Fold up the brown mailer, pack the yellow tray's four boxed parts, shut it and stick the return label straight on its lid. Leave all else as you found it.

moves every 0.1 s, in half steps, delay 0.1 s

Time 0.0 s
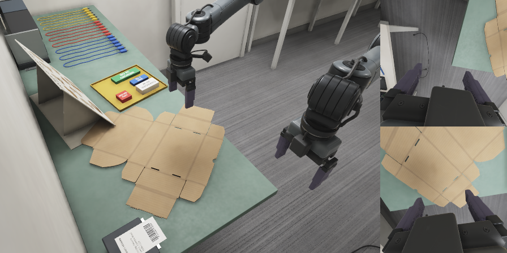C545 R494648433500600500445500584094e553579501 L563630347500600500446500584094e629585408

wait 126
B502497500
B509488500
B519476500
B525468500
B525469500
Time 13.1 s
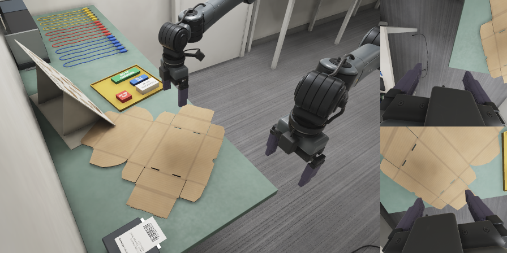C545 R481648438500600500445500584094e542579505 L550630351500600500446500584094e618585412

B518477500
B508490500
hold
hold
hold
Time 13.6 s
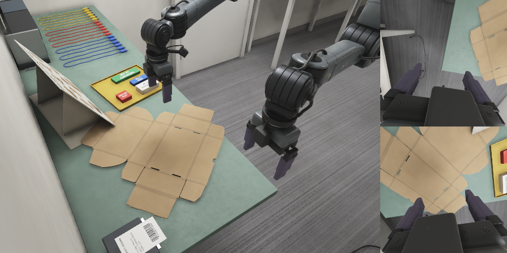C545 R476648439500600500445500584094e535579507 L546630353500600500446500584094e611585414

hold
hold
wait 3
R498498499
R486492498500502504500
R464478496498504513500
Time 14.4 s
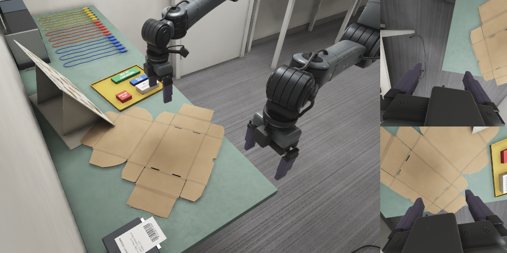C545 R475647439499600500446499584094e534578507 L546630353500600500446500584094e611585414

R441462494496506522500
R423446489494508530500e456490523
R411432486493508537500e441482529
R404420487490510539500e437478534
R408412484485508540500e433472537
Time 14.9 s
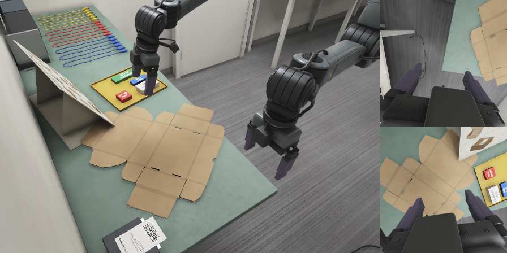C545 R453631436469595495454490588094e522574513 L545630353500600500446500584094e611585414

R415410488484506539500e431466542
R427412491483506536500e431460547
R441422498481506531500e431456551
R454434507482504524500e435452555
R466450519485502517500e442450556
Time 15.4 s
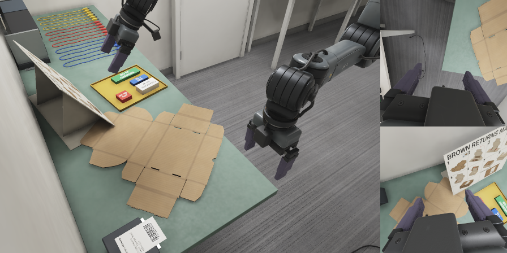C545 R436610434442580484462491592094e503563526 L545630353500600500446500584094e611585414

R476466531486502511500e449448555
R483480540488504506500e458450555
R488492548493504501500e467454551
R492500549494506499500e473458542
R493504546495506497500e478464536
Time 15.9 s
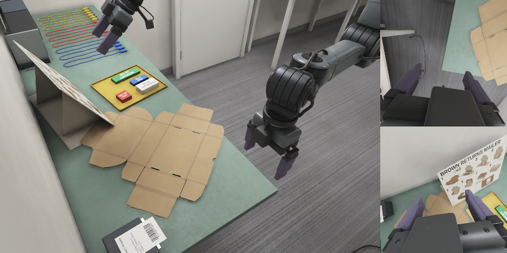C545 R430603445436573478465498594094e491550540 L545630353500600500446500584094e611585414

R497504539497506496500e487474527
R498502528e492482516
R498502513501502498500e497492507
Re498498499
hold
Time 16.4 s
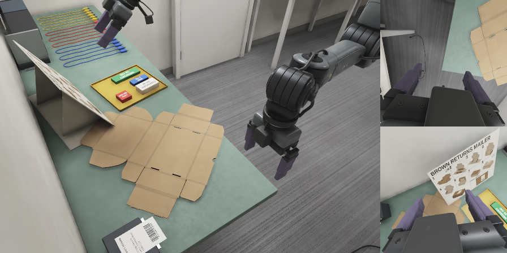C545 R429604452436574479469500595094e489545545 L545630353500600500446500584094e611585414

R500500500
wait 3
L498500499
L487498500497500501500
L463494498492502503500
L435488497488506507500
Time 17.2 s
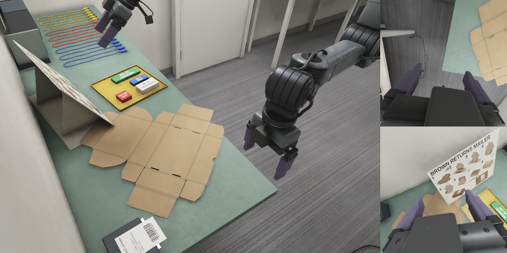C545 R429604452436574479469500595094e489545544 L543630353500600498446501584094e610584413

L409482500483508512500
L385476504480508515500
L365470513475510519500
L347460522473512525500e454472476
L337456534474516530500e450466469
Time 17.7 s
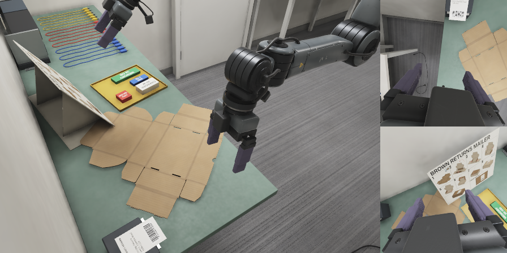C545 R429604452436574479469500595094e489545544 L513623354486597479452511587094e598579408

L333450546477518533500e446460469
L337450561481520535500e443456470
L350454572485522535500e445452471
L368462576491524533500e447448472
L387472574498524528500e449444473
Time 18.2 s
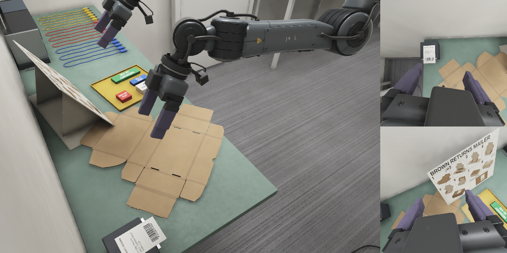C545 R429604452436574479469500595094e489545544 L469611369453582467464516592094e583565399

L411482566503524521500e453442473
L435492553506520516500e460442476
L458500535508516511500e465442476
L475506519510514503500e468442478
L489508499512510499500e472446480
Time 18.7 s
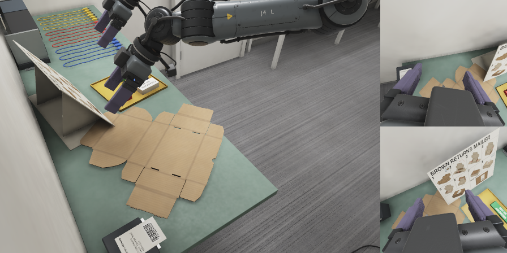C545 R429604452436574479469500595094e489545544 L449608383436574481480508598094e571549393

L500504487511504496500e479452483
L506502478510500494500e481456489
L508502479507500495500e485464490
L508500479506500496500e491474491
L508500484504498495500e493482497
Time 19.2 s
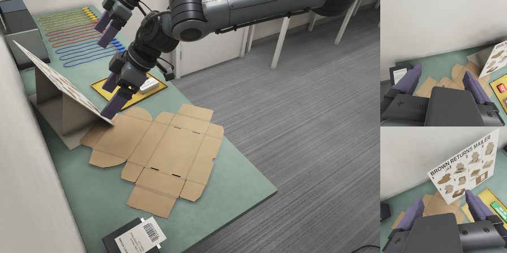C545 R429604452436574479469500595094e489545544 L450609378438578488482501598094e567539389

L503500493
L500500500
hold
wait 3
R500502500
R500508500e500508500 L500506500e500506500
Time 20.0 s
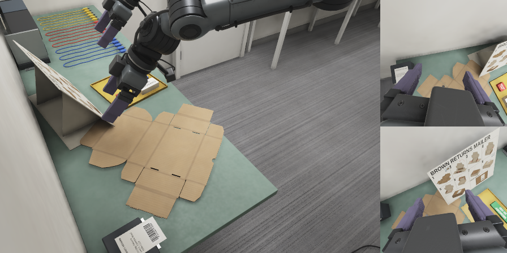C545 R429604452436574479469500595094e489545544 L451609377440579488481500598094e567537389

R502516501e500518500 L500516500e500516500
R502524501e500526500 L500524500e500524500
R500530500e500532500 L500530500e500530500
R500538500e500536500 L500538500e500536500
R500546500e500540500 L500546500e499542502
